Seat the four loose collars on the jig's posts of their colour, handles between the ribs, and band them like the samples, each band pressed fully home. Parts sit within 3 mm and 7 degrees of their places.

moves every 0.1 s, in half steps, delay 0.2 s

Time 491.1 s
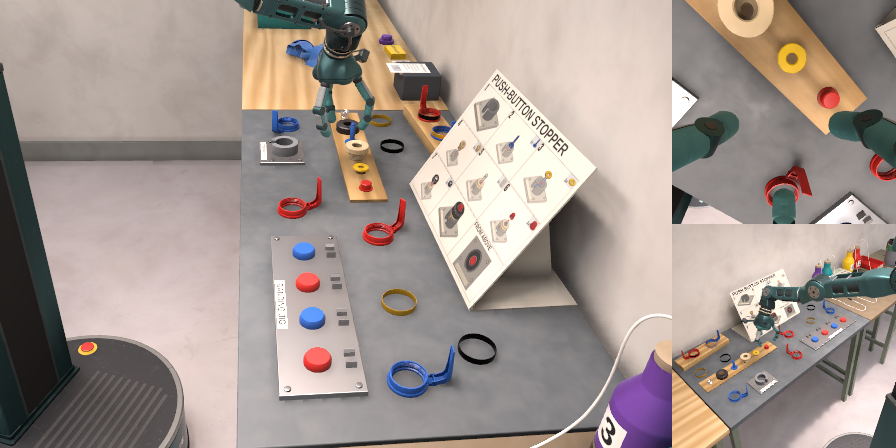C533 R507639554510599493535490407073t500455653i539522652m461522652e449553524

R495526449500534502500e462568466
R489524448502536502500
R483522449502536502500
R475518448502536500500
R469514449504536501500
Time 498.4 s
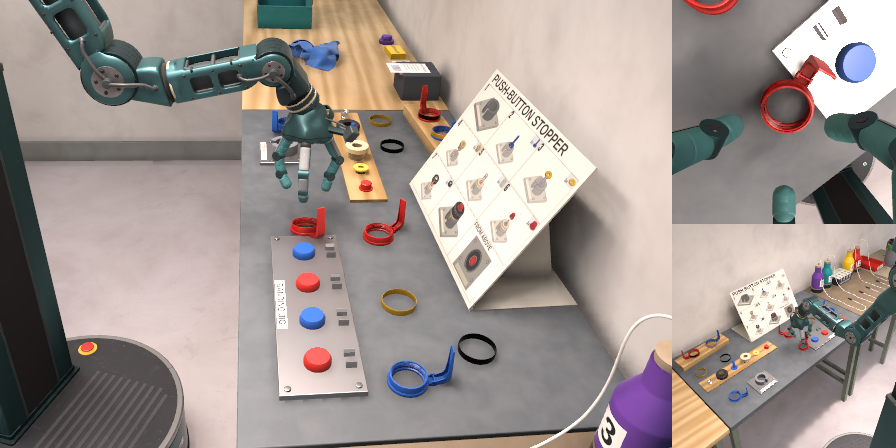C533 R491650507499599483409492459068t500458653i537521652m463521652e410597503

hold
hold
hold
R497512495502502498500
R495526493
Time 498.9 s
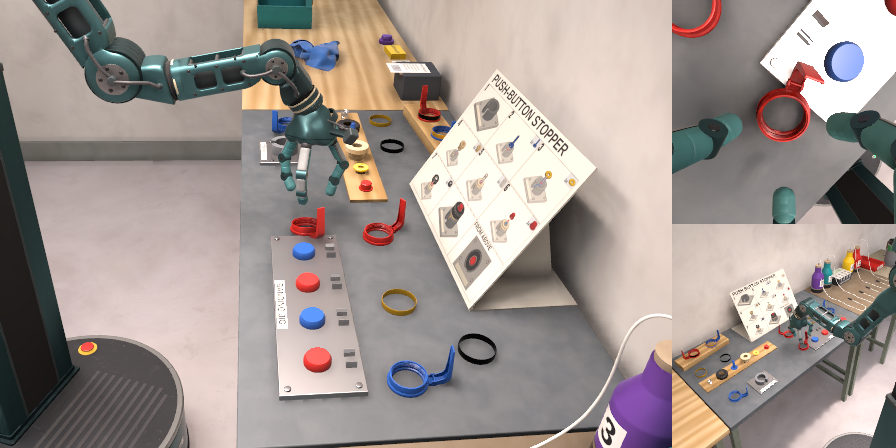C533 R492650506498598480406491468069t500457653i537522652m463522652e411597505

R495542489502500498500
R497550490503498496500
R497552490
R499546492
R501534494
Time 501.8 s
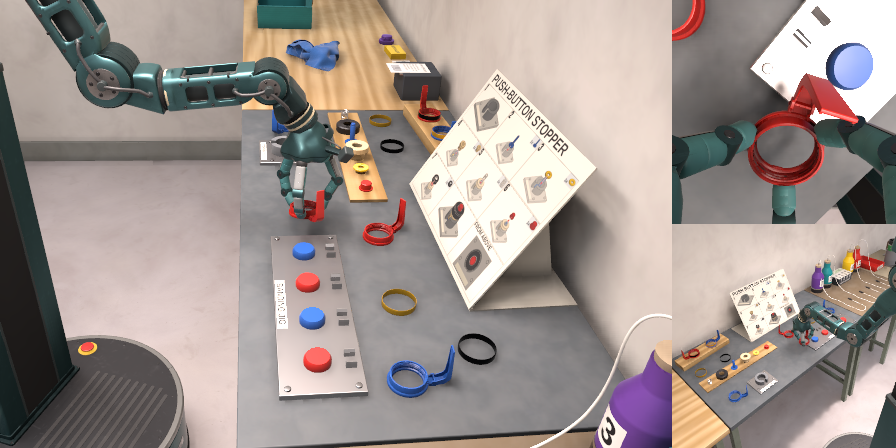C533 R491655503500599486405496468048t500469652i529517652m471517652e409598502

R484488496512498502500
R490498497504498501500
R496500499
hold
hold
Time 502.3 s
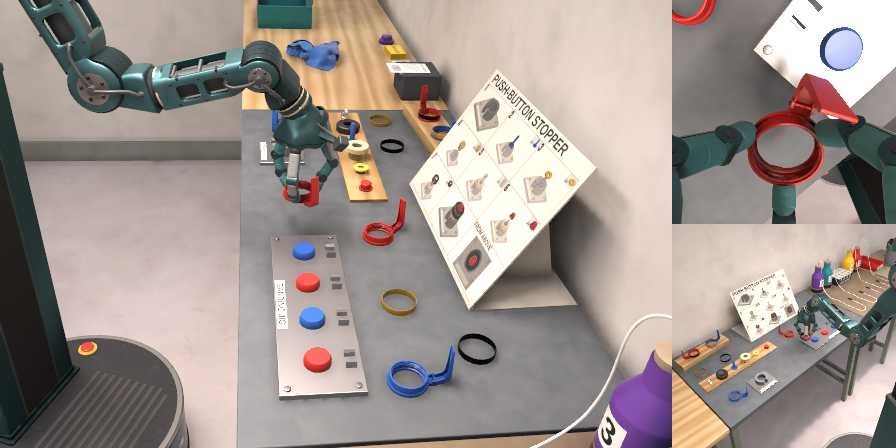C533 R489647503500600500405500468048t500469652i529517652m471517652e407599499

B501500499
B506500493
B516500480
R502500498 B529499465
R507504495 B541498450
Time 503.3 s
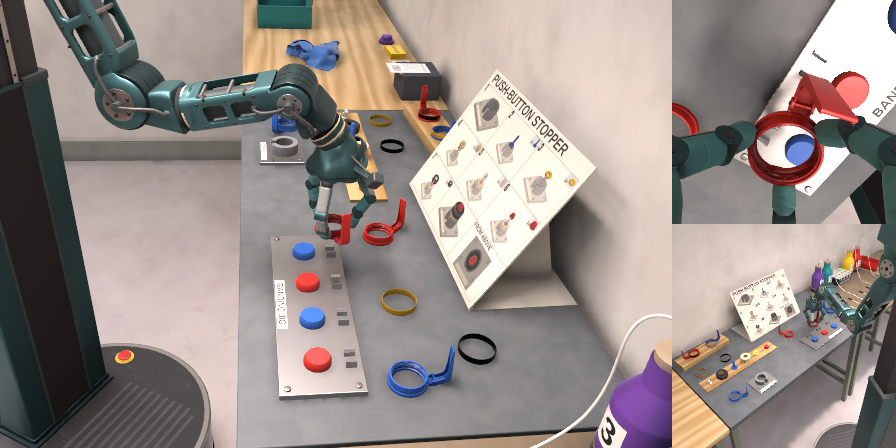C533 R506647470500600500401500486048t500469652i529517652m471517652e425599482

R497500496 B561496428
R498500498 B556496434
B549497441
B540498453
B528499468
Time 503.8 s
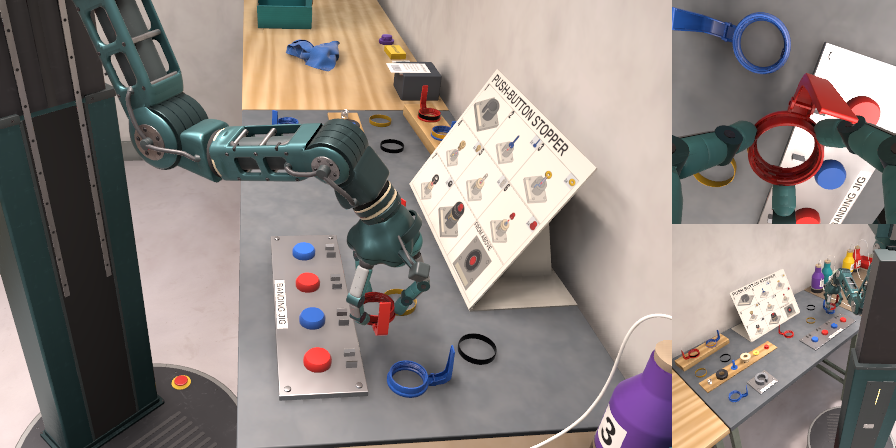C533 R521647417500600500401500513048t500469652i529517652m471517652e445599451

R498496505 B516499481
R499496507
Ri479489492m521490492
Ri479489492m521490492
Ri479489492m521490492
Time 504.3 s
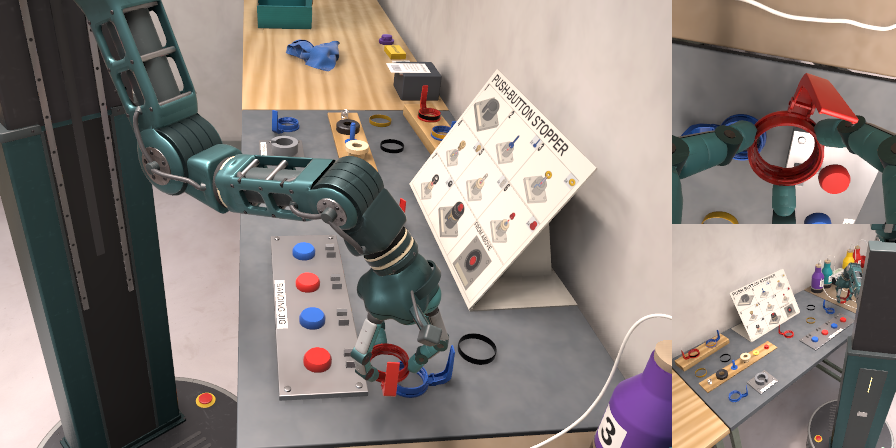C533 R523647396500600500403500523048t500469652i529517652m471517652e451599437

Ri479489491m521490492
Ri479489491m521490492
Ri479489492m521490492
Ri479489492m521490492
Ri479489492m521490492
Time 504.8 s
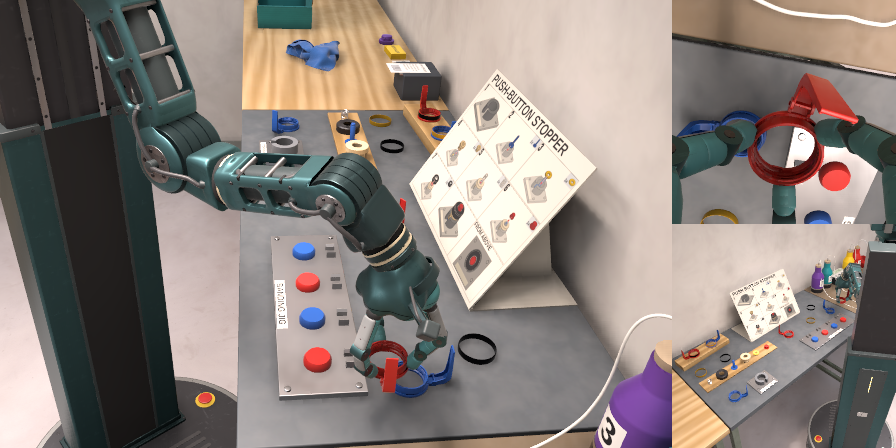C533 R522647397500600500403500523048t500469652i529517652m471517652e451599437

Ri479489492m521490492
R500500500i479489492m521490492
R498500505500494500500i479490492m521490492
R494500516500488500500i479490492m521490492
R487500534500476500500i479490492m521490492
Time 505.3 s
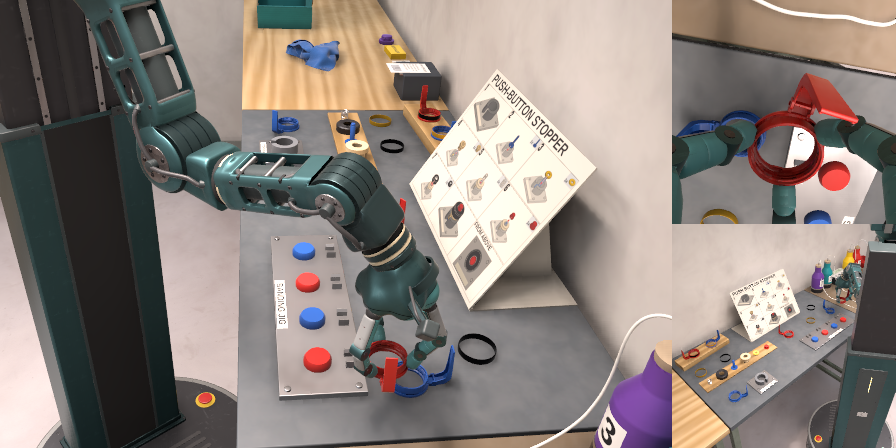C533 R522647397500600500403500523048t500469652i529517652m471517652e451599437

R479500551501464502500i479490492m521490492
R472500570501448502500i479490492m521490492
R466502581500438500500i479490492m521490492
R461502590500430500500i479490492m521490492
R459502593501428502500i479490492m521490492
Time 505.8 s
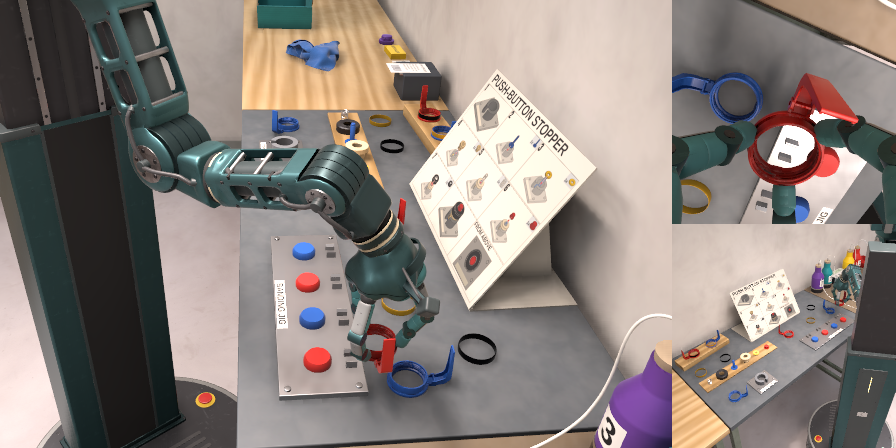C533 R518647407499600500400499497048t500469652i529517652m471517652e446601441

R459500595501426502500i479490492m521490492
R459500595503426501500i479490492m521490492
R460502592503426501500i479490492m521490492
R458502591503428501500i479490492m521490492
R459502589503428501500i479490492m521490492
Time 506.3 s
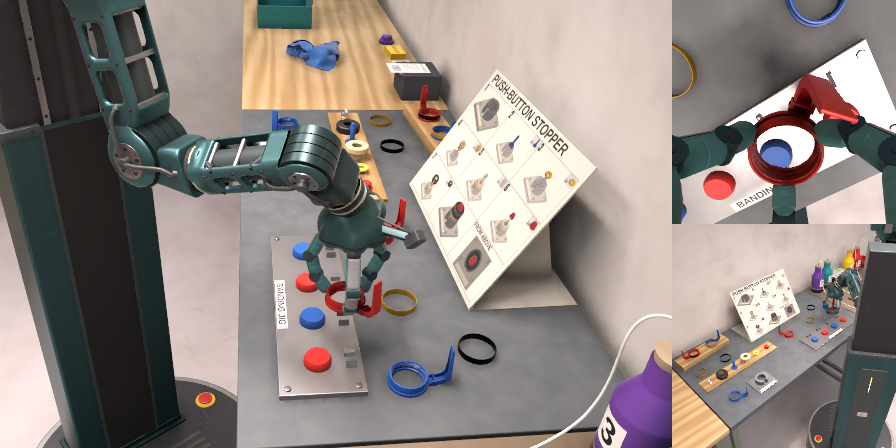C533 R508647431500600499422499438048t500469652i529517652m471517652e437604449

R460502586501430502500i479490492m521490492
R465508573501438502500i478490492m521490492
R470520560503450501500i478490492m521490492
R481528541503466501500i478490492m521490492
R487534525503480501500i478490491m521490491
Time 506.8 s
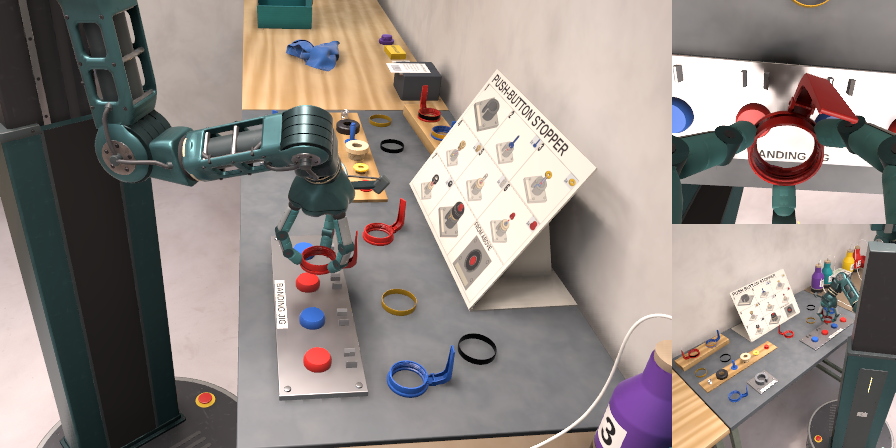C533 R499648451500600499468499405048t500469652i529517652m471517652e431605454

R494532511500490500500i478490491m521490491
R497528503i478490491m521490492
R500516500500500500500i478490491m521490492
Ri478490491m521491492
Ri478490491m521491492
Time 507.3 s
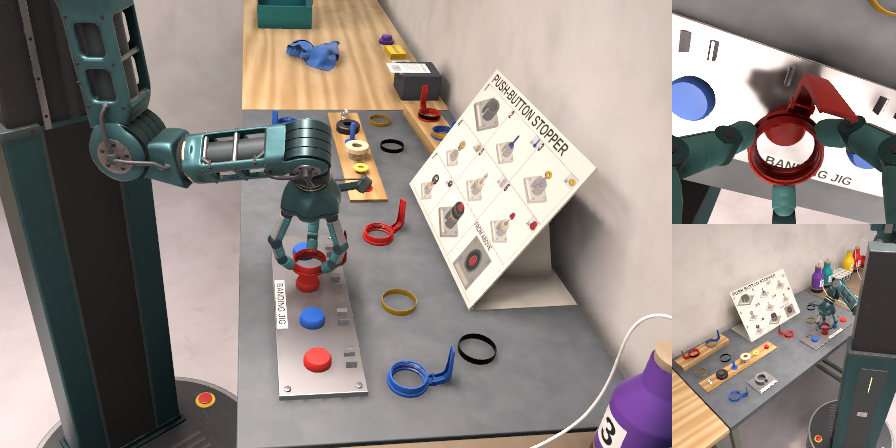C533 R495656459500600499491499400048t500469652i529517652m471517652e429605455

Ri478490491m521491492
Ri478490491m521491492
R500508500i478490491m521491492
R499516498i478490491m521491492
R499522498i478490491m521491492
R500520500i478490491m521491492
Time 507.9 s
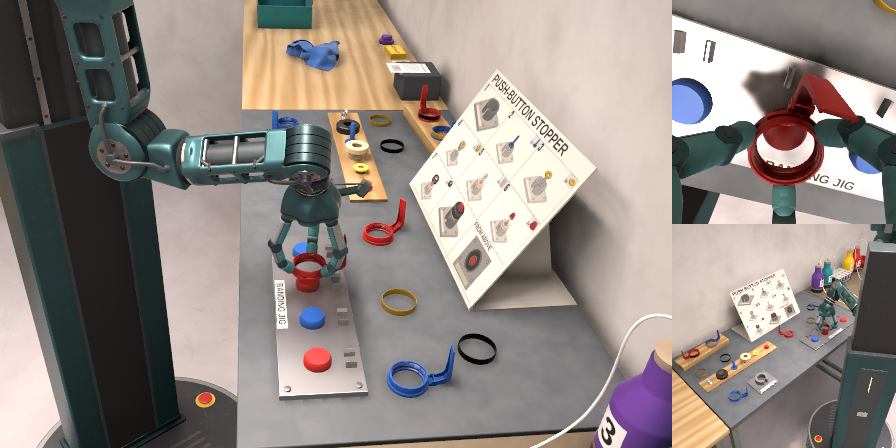C533 R495658459500600500491500400048t500469652i529517652m471517652e429605455

R500520500i478490491m521491492
R500518500i478490491m521491492
R500516500i478490491m521491492
R500514500i478490491m521491492
R500512500i478490491m521491492
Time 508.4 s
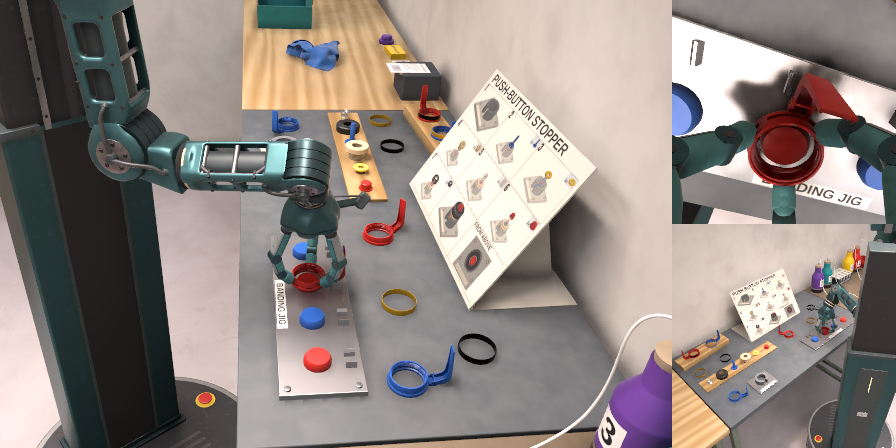C533 R495663459500600500491500400048t500469652i529517652m471517652e429605455

R500510500i478490491m521491492
Ri478490491m521491492
Ri478490491m521491492
Ri478490491m521491492
Ri478490491m521491492
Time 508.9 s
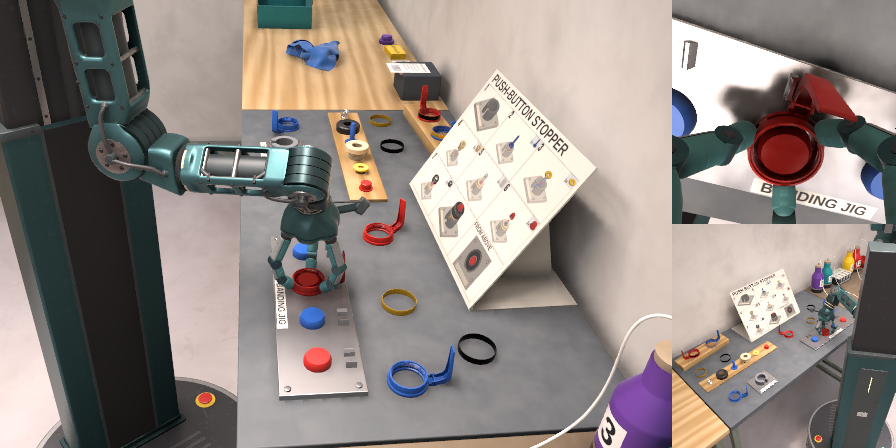C533 R495665459500600500491500400048t500469652i529517652m471517652e429605455

Rt500512496i482492494m517493494
Rt500505498i493497498m507497498
Rt500499500i501500500m499500500
Rt500499500
Rt500499500i501501500m499501500
Rt500498500i502501500m498501500
Rt500497500i503502500m497502500
Rt500497500
Rt500497500i501501500m499501500
hold
R500498500t500497500i501501500m499501500
R500482500t500492500i506504500m494503500
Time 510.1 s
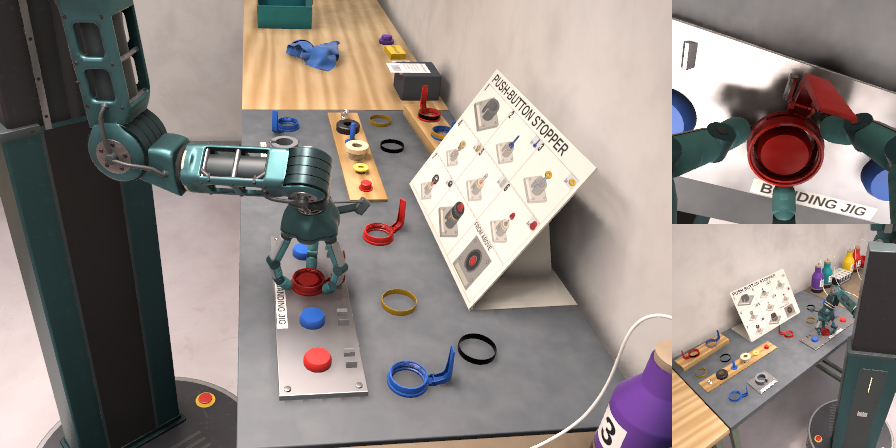C533 R495665459500600500491500400059t500463652i533519652m467519652e429605455

R502462499
R508440499500502500500
R518426501500504500500
R537426510500504500500
R556436521498506501500
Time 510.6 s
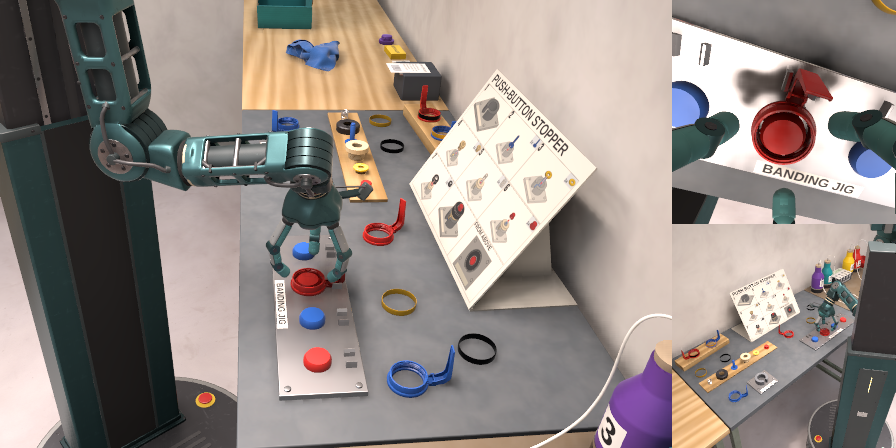C533 R496656459500600500490500401073t500455652i539522652m461522652e429605455

R571464545
R574492568501502502500
R572506588503498501500
R566508598503496501500
R557506604
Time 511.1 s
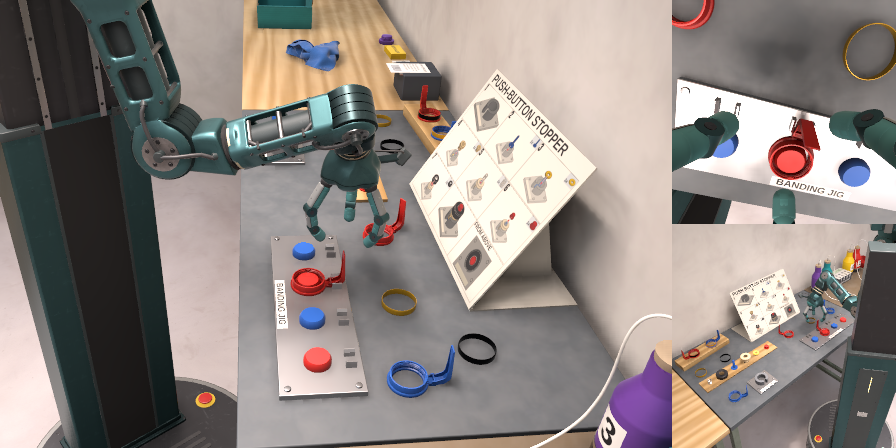C533 R511646469499600499487499401074t500455652i539523652m461522652e443603455

R550504602502498499500
R540504589503498497500
R531504574
R521508552501500497500
R513510534
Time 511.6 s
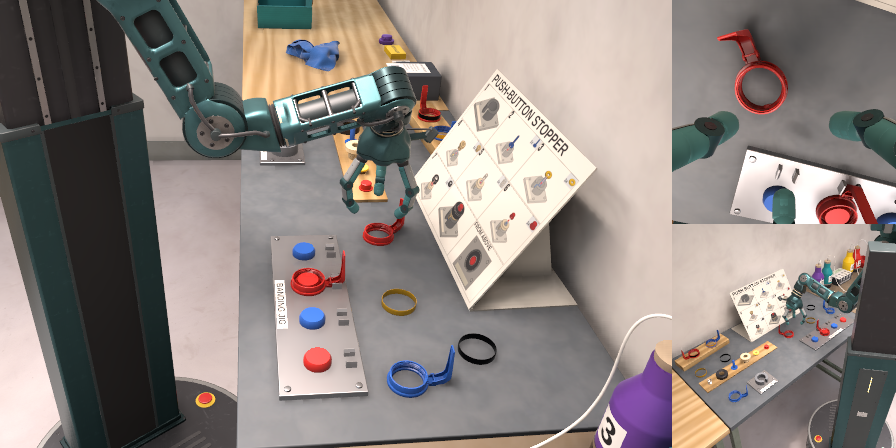C533 R525647494499600500489500401074t500455652i539523652m461522652e458598462

R507514515
R502514504
R499510498
hold
hold
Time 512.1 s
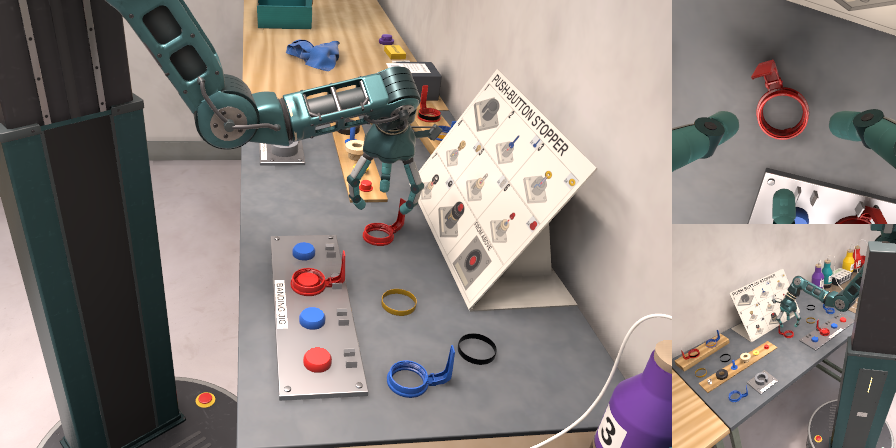C533 R527650500500600500489500401074t500455652i539523652m461522652e462596466

hold
R500514500
R498530501
R498548501
R498556501
R498556501
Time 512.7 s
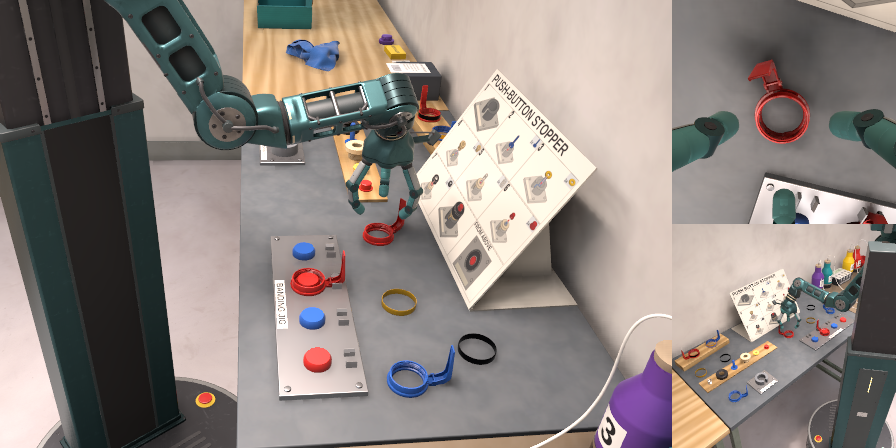C533 R527652500500600500489500401074t500455652i539523652m461522652e461596466

R500548500t500503500i498499500m502499500
R500534500i496498500m503498500
R500520500t500508498i489494498m510494498
R500508500t500502500i498499500m502499500
Rt500499501i502501501m498501501
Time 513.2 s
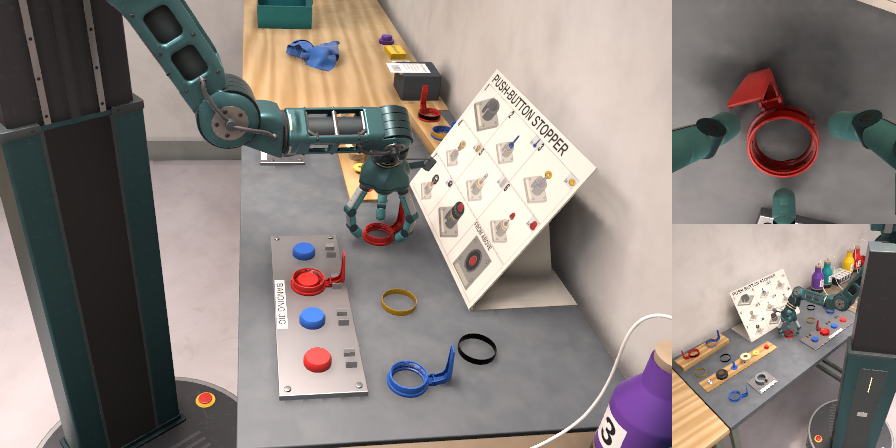C533 R527666500500600500489500401070t500457652i538522652m462522652e462596466

Rt500497501
Rt500505500i495497500m504497500
Rt500512500i489494500m510494500
Rt500512500i489494500m510494500
Rt500502500i497498500m502499500
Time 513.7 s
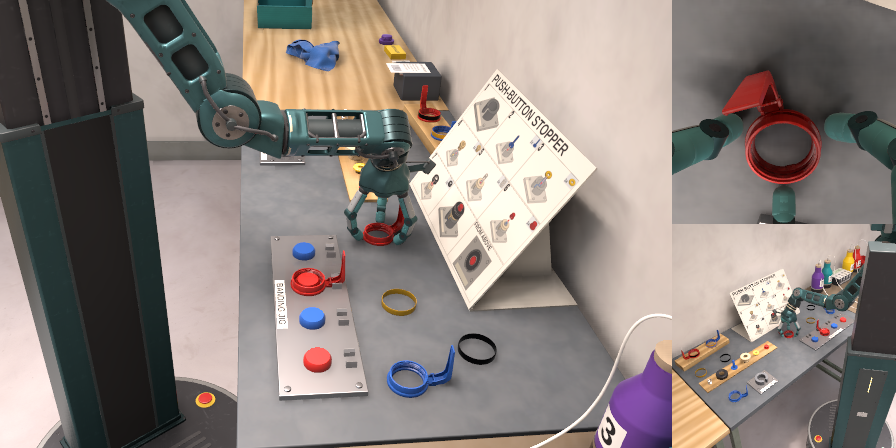C533 R527667501500600500489500401067t500458653i536521653m464521652e463596466

Rt500506497i491495496m509495496
Rt500512495i483490492m517490493
Rt500516494i480488491m520488492
hold
hold
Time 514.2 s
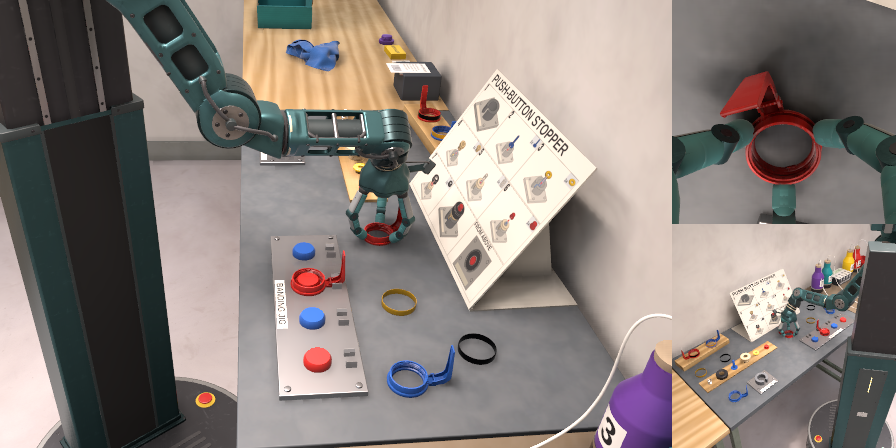C533 R527667500500600500489500401049t500467652i528516652m471517652e462596466

hold
R500478500
R499456498
R501434488
R502426475500502500500
R504428450500508500500
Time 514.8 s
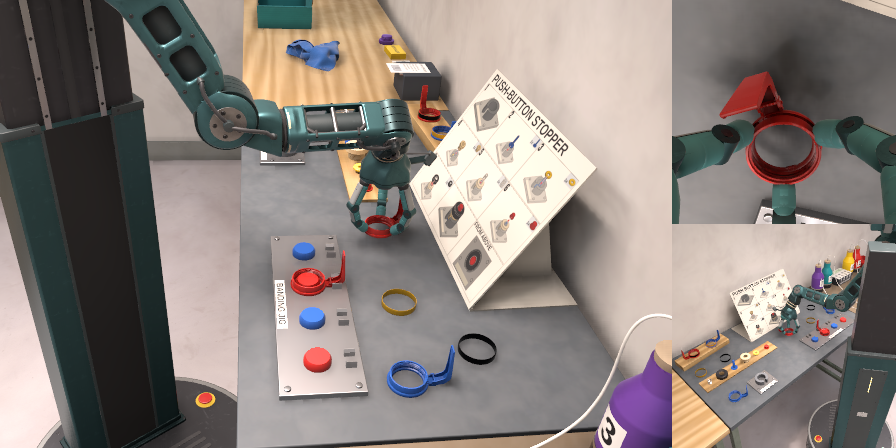C533 R527661500500600500489500401049t500467652i528516652m471517652e462596466

R503444424499512503500
R502468398499516503500
R501486379501518502500
R495496366500520500500
R486498362500522500500
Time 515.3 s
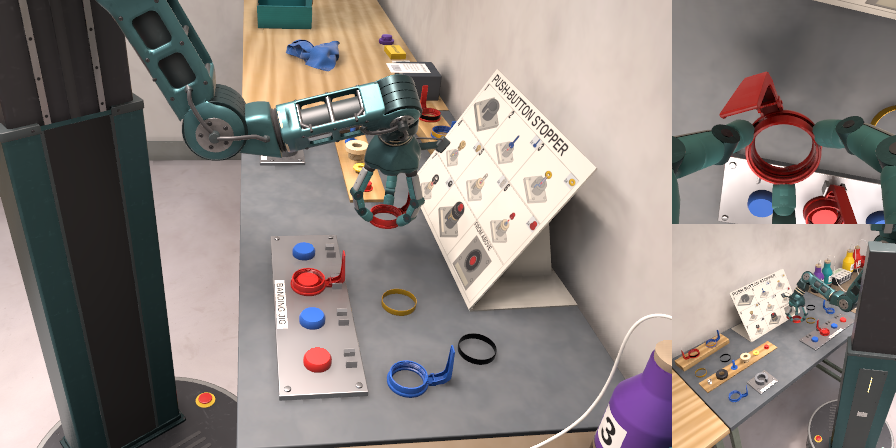C533 R527647482500600500480500402049t500467652i528516652m471517652e459598460

R472498364498524501500
R460500367498524501500
R449502372498524501500
R440504376498526501500
R433502381498526501500
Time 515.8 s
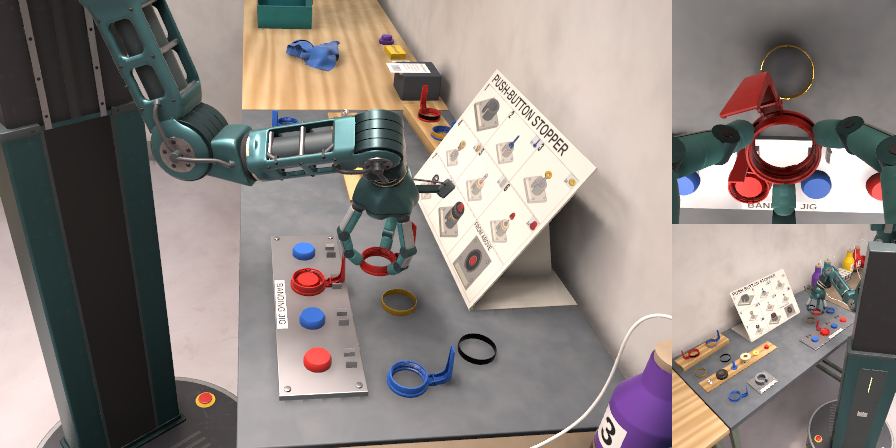C533 R521647447500600501461501408049t500467652i528516652m471517652e453600449

R431502391498526501500
R437502408498524501500
R448504427496520502500
R464518448496512502500
R479532468498508501500
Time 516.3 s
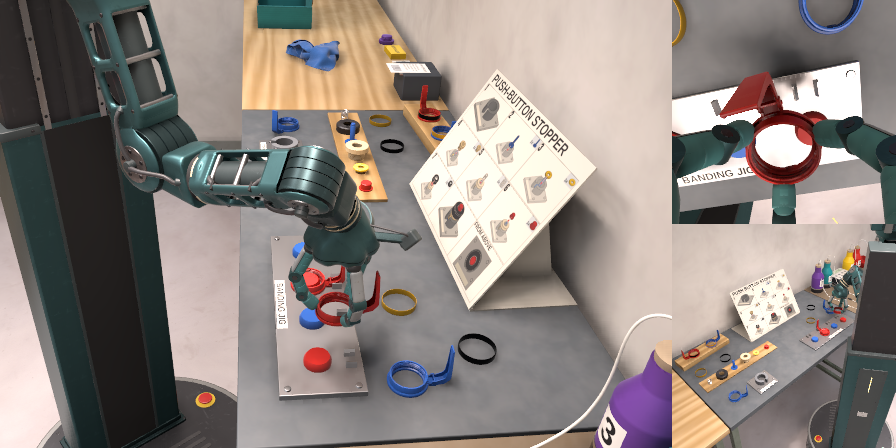C533 R504647420500600501441501419049t500467652i528516652m471517652e442603443

R492542486
R497538497
R500524500
R500510500
hold
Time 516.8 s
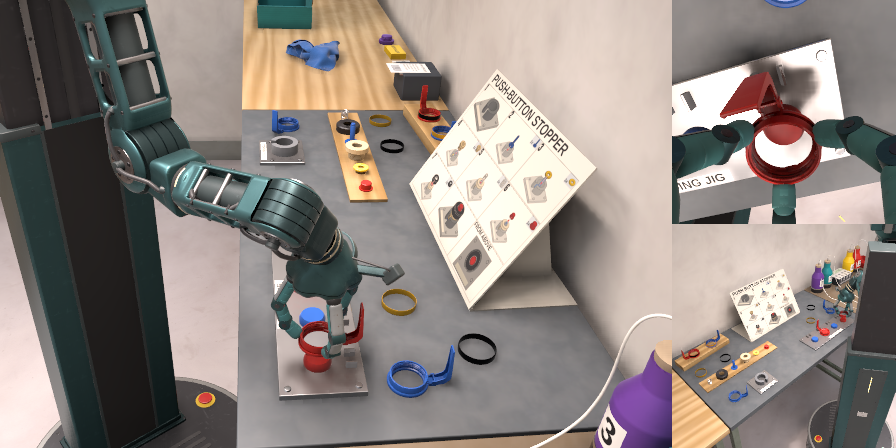C533 R500655414500600501437500422049t500467652i528516652m471517652e439603443

hold
R500508500
R500518500
R498522501
R498522501
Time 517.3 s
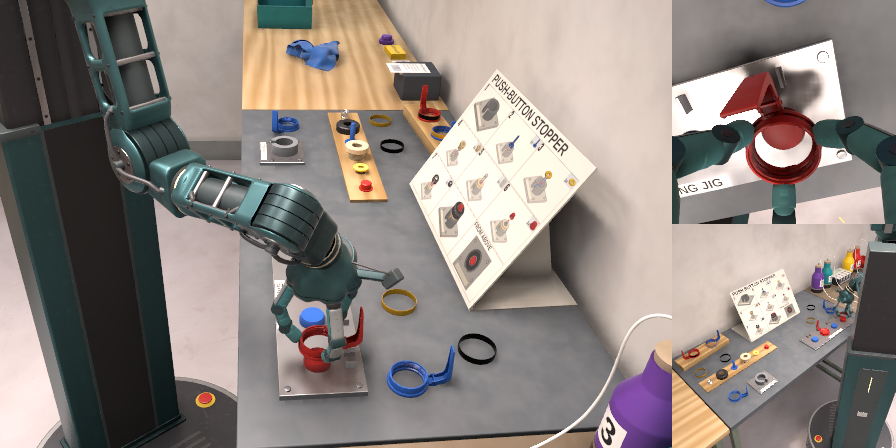C533 R500657414500600500437500422049t500467652i528516652m471517652e439603443

R500520500
R500518500
R500514500
R500514500
R500512500
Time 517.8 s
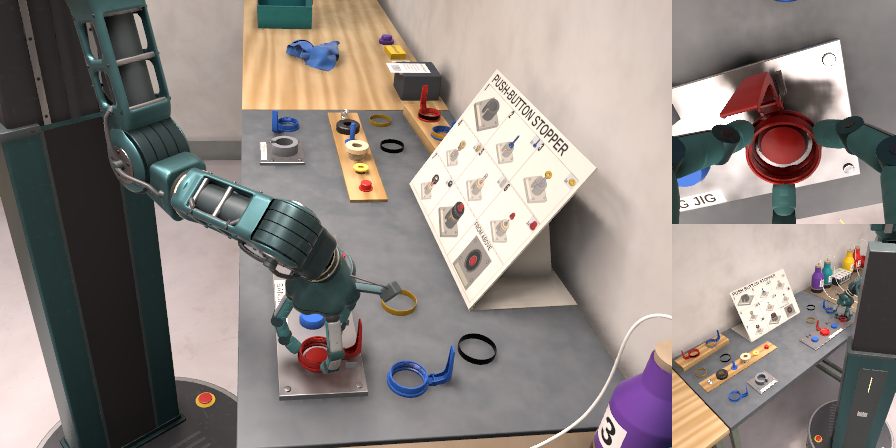C533 R500662414500600500437500422049t500467652i528516652m471517652e439603443

R500508500
R500504500i481489492m519488492
hold
hold
R500500500t500511497i486491495m514491495
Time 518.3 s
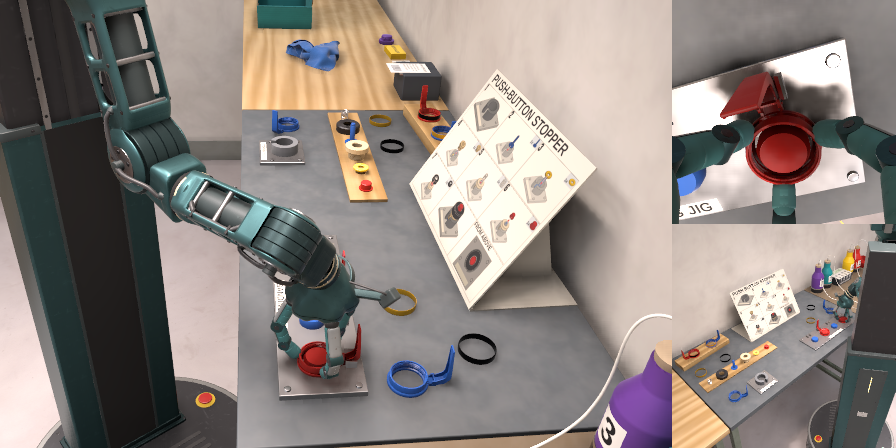C533 R500665414500600500437500422049t500467652i528516652m471517652e439603443

Rt500504499i495497499m505497499
Rt500499500i501500500m499500500
Rt500499500
Rt500498500i501501500m499501500
Rt500498500i502501500m498501500
Rt500497500i502501500m498501500
Rt500498500
Ri502501500
Rt500499500i502501500m499501500
R500496500t500497500i503502500m497501500
R500480500t500492500i507504500m493504500
R503462501
R512442501500498500500
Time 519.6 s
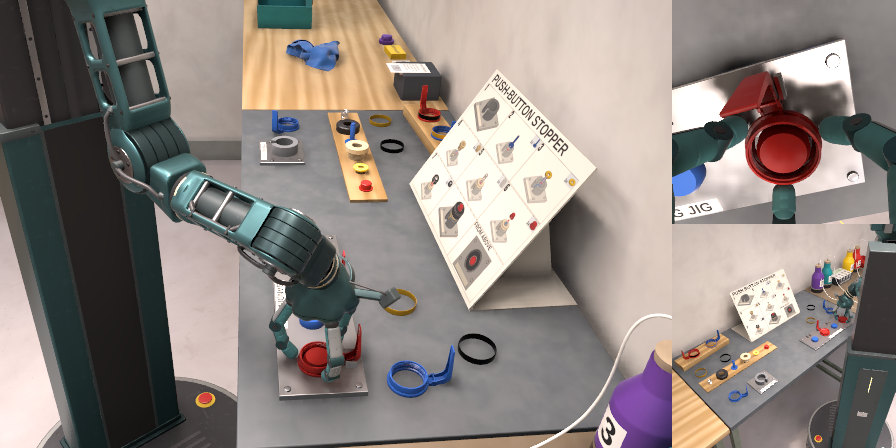C533 R500665414500600500437500422059t500462652i533519652m467519652e439603443

R523428503500494500500
R548428498497490499500
R571442492497488499500
R591464474500488500500
R602486463501490502500
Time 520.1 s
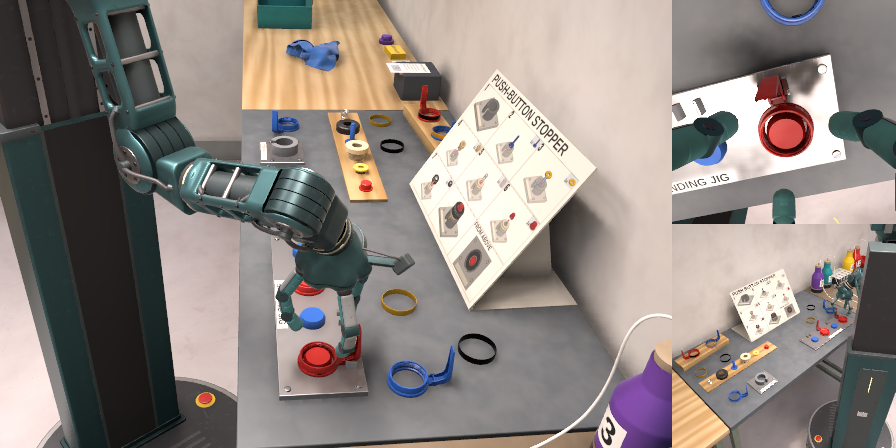C533 R503652414500600500439500421074t500454652i539522652m461523652e443602441

R595500468501498502500
R579510486502506499500
R555516500501508497500
R533520505499506498500
R514518502499504498500
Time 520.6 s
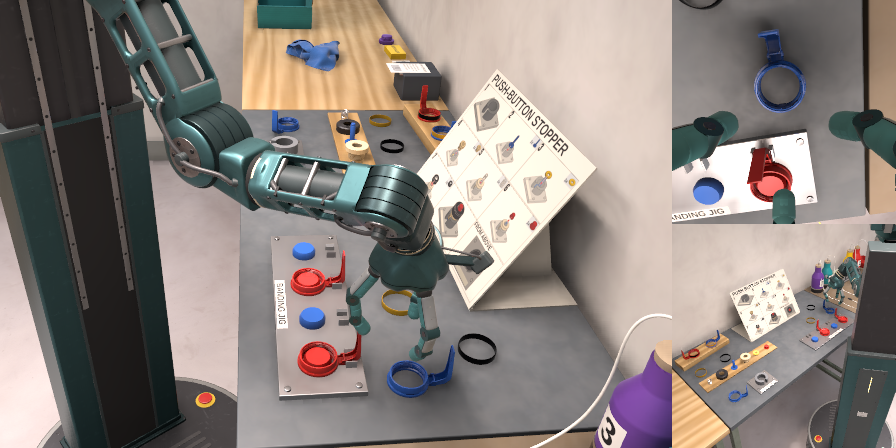C533 R528646408499600500444499417074t500454652i539523652m461523652e464591430

R504514500
R500510500
hold
hold
hold
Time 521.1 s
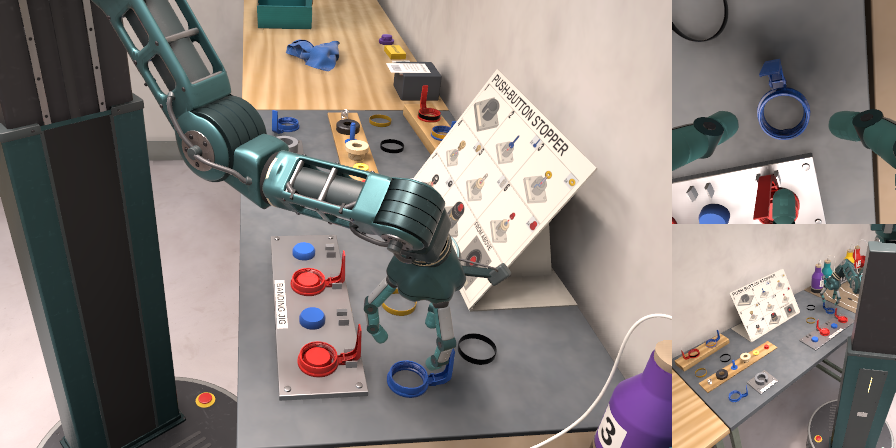C533 R533650408500600500441500419074t500454652i539523652m461523652e467589429

R498512501500498500500
R497530499
R499548498500498500500
R499556498500498500500
R498556501
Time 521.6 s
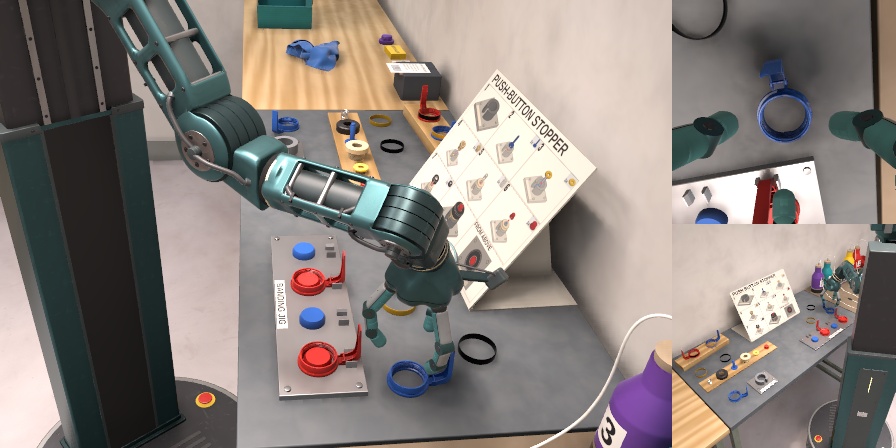C533 R532653409500600500442500419074t500454652i539523652m461523652e467589429

R498548501t500502500i498499500m502499500
R500532500t500503500i496498500m504498500
R500520500t500508499i489494498m511494498
Rt500501500i498499500m501499500
Ri502501501
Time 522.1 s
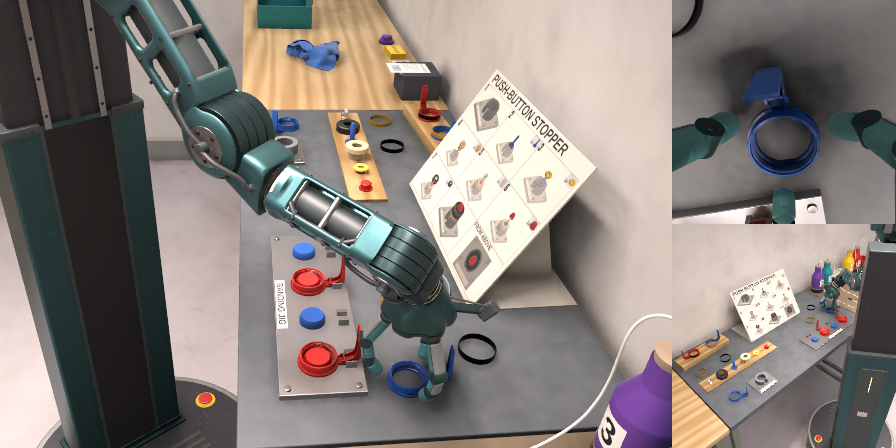C533 R532665408500600500443500418072t500455652i538522652m461522652e469587427

Rt500498501i505503501
Rt500506500i495497500m505497500
R500500500t500512500i489494499m510494500
Rt500512500i489494500
Rt500502500i497498500m502499500
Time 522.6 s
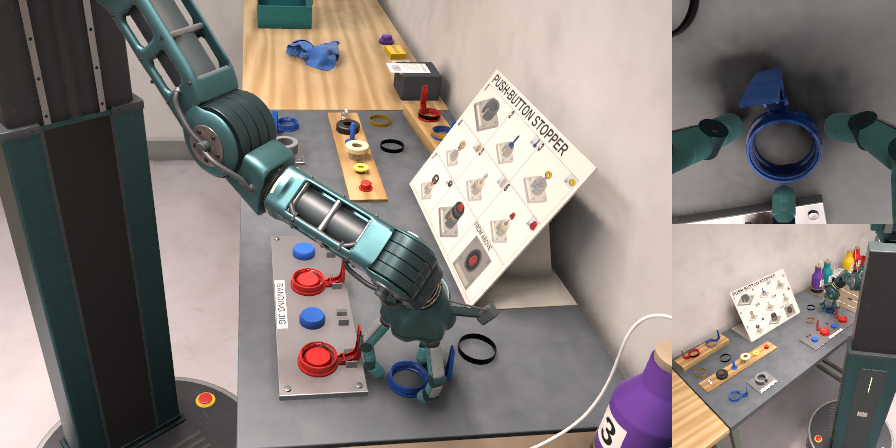C533 R532667408500600500443500418067t500458652i536521653m464521652e470586427

Rt500506498i491495497m509495497
Rt500513495i483490492m517490493
Rt500516494i480488490m520488491
Ri481489491m519489492
Ri481489492
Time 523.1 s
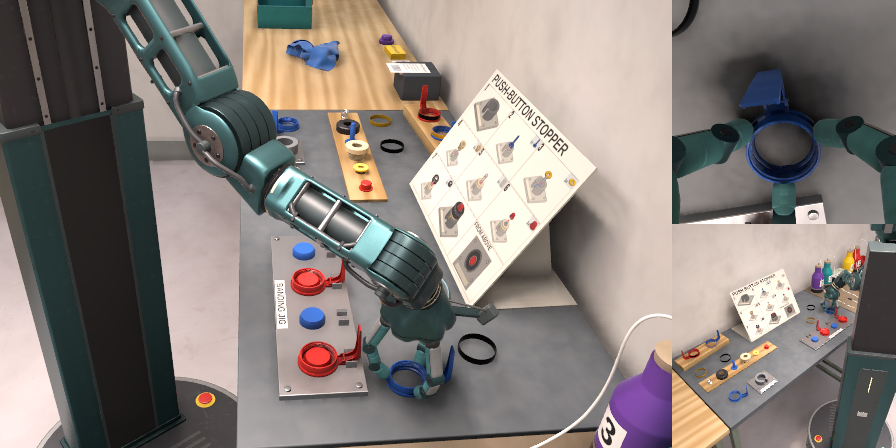C533 R532667408500600500443500418050t500466652i528516653m471517652e470586427

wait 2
R500478500
R501454502
R497432508
R490420517
R481418535499500503500
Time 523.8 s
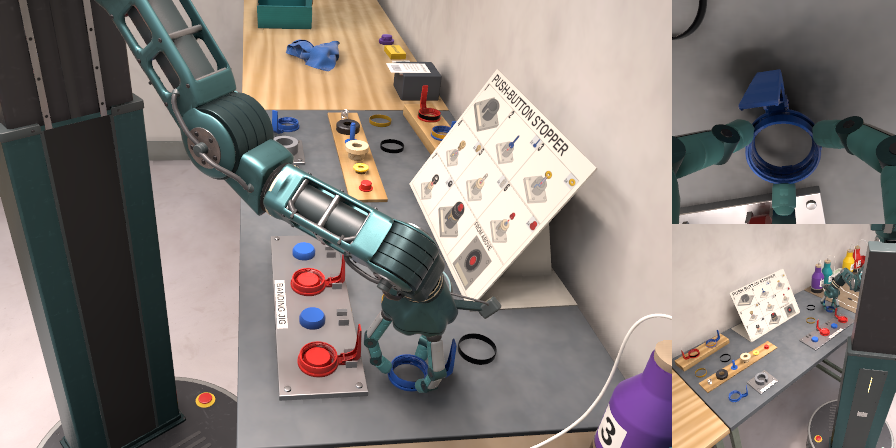C533 R532664408500600500443500418048t500467652i528516652m472516652e468588428

R471424552
R457444574
R446462590499500503500
R437474603
R435480608
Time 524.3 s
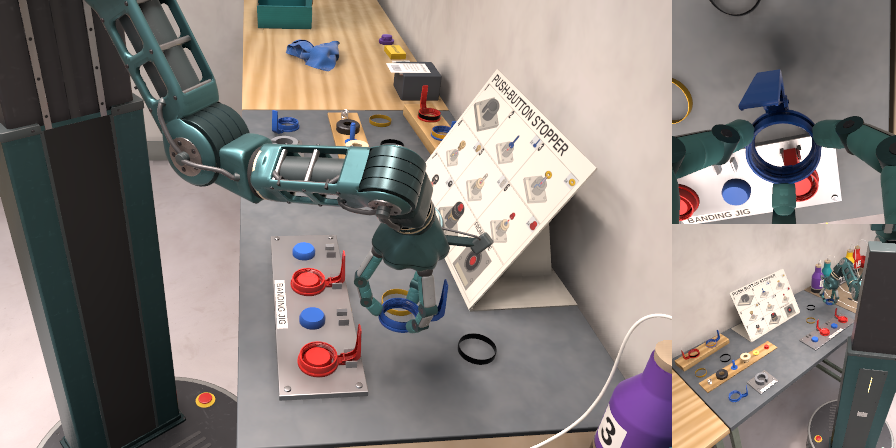C533 R528645417500600499443499418048t500467652i528516652m472516652e459595436

R433488609501496502500
R433494609
R435504610503494501500
R439514613504494500500
R444524610
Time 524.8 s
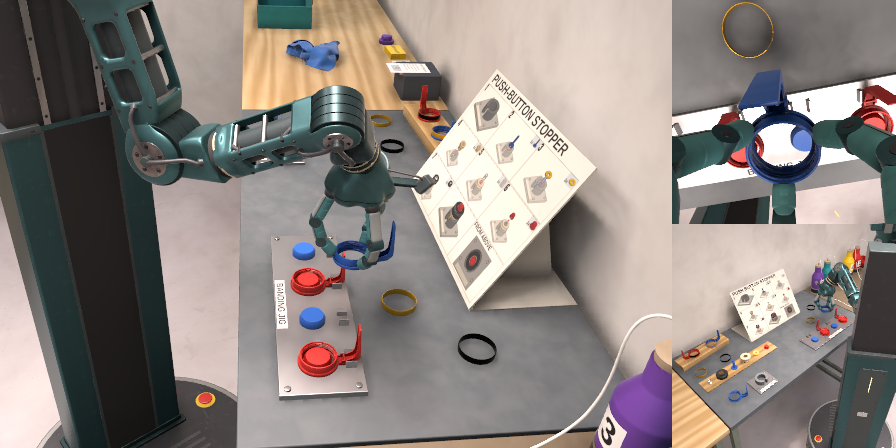C533 R510639446498600498444497417048t500467652i528516652m472516652e442604451

R446528605502498499500
R454528589502498499500
R466528570
R477534547
R487544530501500497500
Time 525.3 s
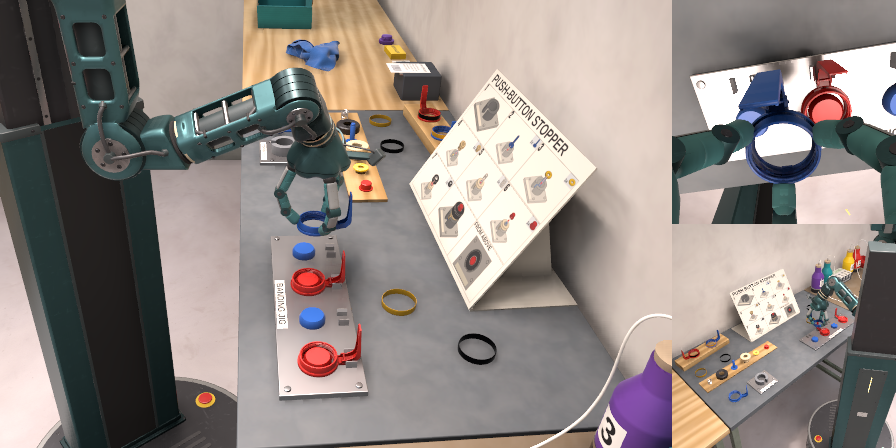C533 R495644473499600499447498415048t500467652i528516652m472516652e424605456

R493546514
R498540505502500499500
R500524500
hold
hold
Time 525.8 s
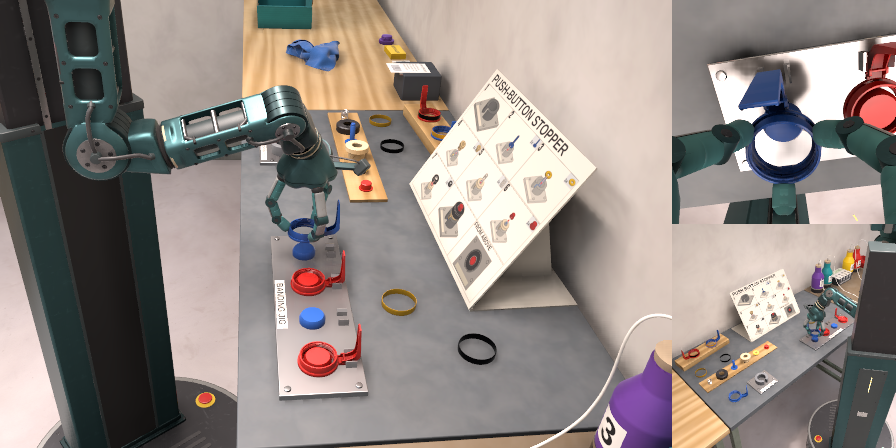C533 R492654481500600499447499415048t500467652i528516652m472516652e418605455

hold
R500510500
R500520500500498500500
R500524500
R500522500
R500520500
